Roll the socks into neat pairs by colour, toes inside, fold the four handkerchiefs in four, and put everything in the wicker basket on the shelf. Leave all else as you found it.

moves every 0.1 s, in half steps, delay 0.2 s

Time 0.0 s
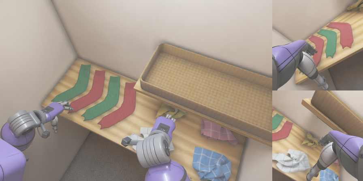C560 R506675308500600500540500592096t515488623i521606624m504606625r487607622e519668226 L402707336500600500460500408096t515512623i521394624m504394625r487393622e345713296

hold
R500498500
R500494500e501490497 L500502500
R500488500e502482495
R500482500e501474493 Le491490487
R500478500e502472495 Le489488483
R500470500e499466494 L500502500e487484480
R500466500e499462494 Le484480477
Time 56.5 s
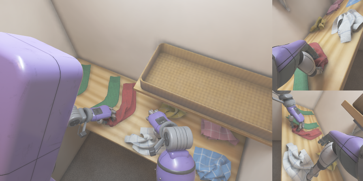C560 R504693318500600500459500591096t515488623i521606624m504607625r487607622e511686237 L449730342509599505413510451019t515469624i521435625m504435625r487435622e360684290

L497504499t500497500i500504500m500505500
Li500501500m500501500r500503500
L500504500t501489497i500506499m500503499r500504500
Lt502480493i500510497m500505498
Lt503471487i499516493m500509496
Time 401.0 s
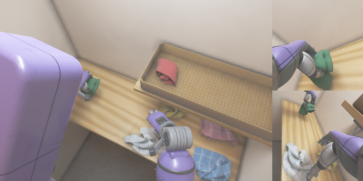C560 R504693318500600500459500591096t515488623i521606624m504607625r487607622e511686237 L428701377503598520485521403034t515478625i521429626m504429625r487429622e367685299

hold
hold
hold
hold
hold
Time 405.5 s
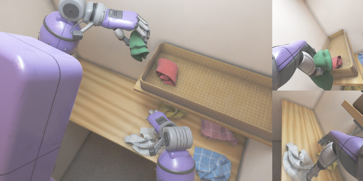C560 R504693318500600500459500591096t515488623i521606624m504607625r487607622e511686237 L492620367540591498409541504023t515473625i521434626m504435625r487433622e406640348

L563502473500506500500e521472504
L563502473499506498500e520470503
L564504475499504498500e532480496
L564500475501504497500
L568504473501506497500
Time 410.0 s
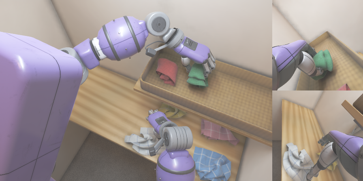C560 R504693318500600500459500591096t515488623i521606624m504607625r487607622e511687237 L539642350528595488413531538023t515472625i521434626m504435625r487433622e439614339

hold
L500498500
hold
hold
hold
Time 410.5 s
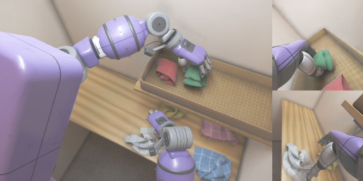C560 R504693318500600500459500591096t515488623i521606624m504607625r487607622e511687237 L537644351525596488412528540023t515472625i521434626m504435625r487433622e439613339

L495508503502500503500
L488516507505500509500
L484522509506500510500
L483520507506500510500
L485516506504500511500
L488512507505500513500
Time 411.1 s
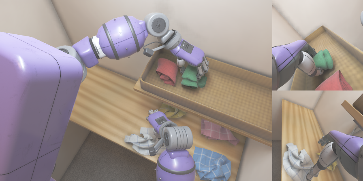C560 R504693318500600500459500591096t515488623i521606624m504607625r487607622e511687237 L534648353520598491411522540023t515472625i521434626m504435625r487433622e438613339

L490512506505500513500
L490514506504500511500
L491512505504500507500i500502499
Li500503499
Li500504499
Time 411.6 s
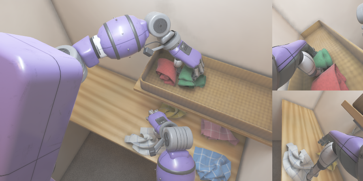C560 R504693318500600500459500591096t515488623i521606624m504607625r487607622e511686237 L532650354511599495410512541025t515473625i521432626m504432626r487433622e440611338

Li500505499m500503499
hold
Li500506499m500504499
hold
Li500506500
Lt500502499i500503499m500501500r500498500
L499510503
L501510502t500505499i499500499m501498500r500496500
L502510499t500503500
L502508499t500504501i499497500m500495501r500496500
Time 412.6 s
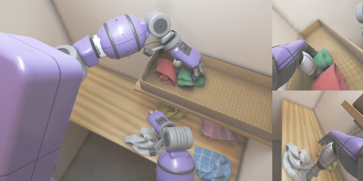C560 R504693318500600500459500591096t515488623i521606624m504607625r487607622e511687237 L531650354511599496410511541026t515474624i521433625m504433625r487432622e440611338

L504508500i500496500m500494501
L504508500t500504500i500493500m500492501r500496500
L506506499i500493501m500493501
L505504497t500503500i500493501m500494501r500497500
L507502496t500503500i500493501m500494500r500497500
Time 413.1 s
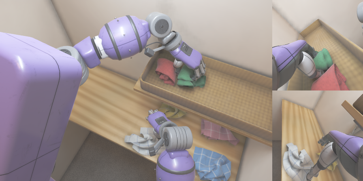C560 R504693318500600500459500591096t515488623i521606624m504607625r487607622e511687237 L532651354510599496409511541035t515479625i521430624m504427625r487427622e441611337

L507502496t500504500i500493500m500494500r500496500
L507502496t500505500i501494500m500498500r500496500
L505502497t501505500i501496500m500499500r500496500
L505502497t501505500i500499500r500496500
L505500497t501506500i500499500m500498500r500496500
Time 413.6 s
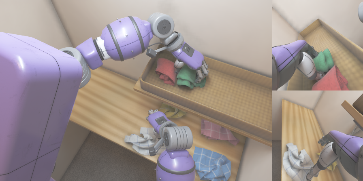C560 R504693318500600500459500591096t515488623i521606624m504607625r487607622e511687237 L533651353509599496409510541052t514485624i521418625m504419626r487421622e443611335

L503494498t501506500
L503486498499498498500t501506500i500498500m500497500r500497500
L502480499t500502500
L502480499499498498500i500498500m500497500r500497500
L502482499i500498500
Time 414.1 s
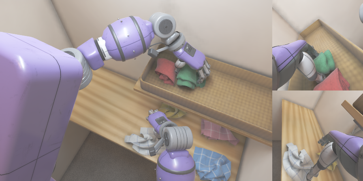C560 R504693318500600500459500591096t515488623i521606624m504607625r487607622e511687237 L534649353510599496409511540061t515493624i521417625m504417626r487416622e444610335

L502478499498498497500i500497500m500497500r500497500
L495468498497494495500i500498500
L487460498498492492500t500502500i500498500m500498500r500498500
L483456498497490490500e450478533
L483456498497490490500t500503500i500497500m500498500r500498500e454478528
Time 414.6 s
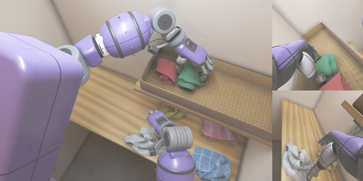C560 R504693318500600500459500591096t515488623i521606624m504607625r487607622e511686237 L534642352513599495408514537064t515493624i521413625m504413626r487413622e439607338

L485456497496490493500i500498500e462480522
L487458498496490493500t500503500i500497500m500497500r500497500e464484518
L486456499496490493500t500502500
L487462498498492492500
L493480499
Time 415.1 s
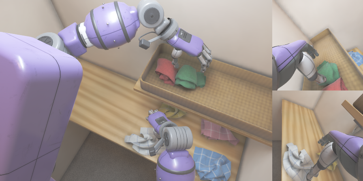C560 R504693318500600500459500591096t515488623i521606624m504607625r487607622e511687237 L531632352520598494407521530070t515496624i521411626m504411626r487410622e431603343

hold
hold
hold
hold
L497504499t500498500i500501500m500501500r500501500
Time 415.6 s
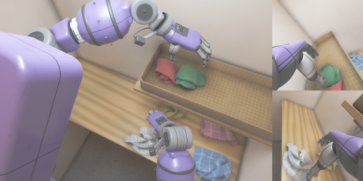C560 R504693318500600500459500591096t515488623i521606624m504607625r487607622e511686237 L529627352523597494407524526072t515497624i521409626m504410626r487409622e427601345

L497508499t500495500i500502500r500505500
L496510500t501480499i499511500m500506499
L497510499t500496500i500504500m500504500
L497510502499502503500t500498500i500504500m500505500r500504500
L497510502t500497500i500502500m500502500r500506500
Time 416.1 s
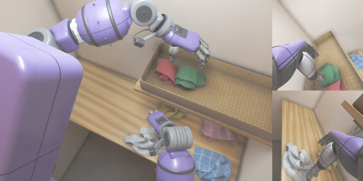C560 R504693318500600500459500591096t515488623i521606624m504607625r487607622e511686237 L529628351523597494407524526057t516486624i521415626m504413625r487413622e426602345

L497508499t501481497i500510499m500505499
L497508499t500497500i500504500m500504500
L496508500t499502500i500504500m500505500r500504500
L496510500t499505501i500503500m500504500r500505500
L497510499501502502500m500505500r500505500
